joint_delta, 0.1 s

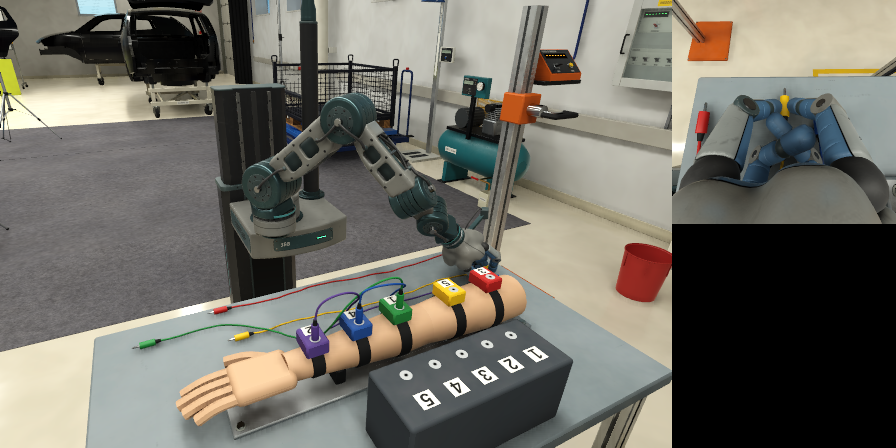R joints 19 -58 42 103 -34 2 96, 497 406 7, 1 72 -70, 70 -50 -51, 0, tips 0 -17 159, 19 0 159, 0 -15 130, 24 0 98. Torso joints 530. Base. Camera 1150 -339 552, -81 40 -42, 44 90 1

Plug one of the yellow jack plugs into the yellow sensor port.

R499501503500505501500500t500514489i484500492m500497497r500500501 B500500500
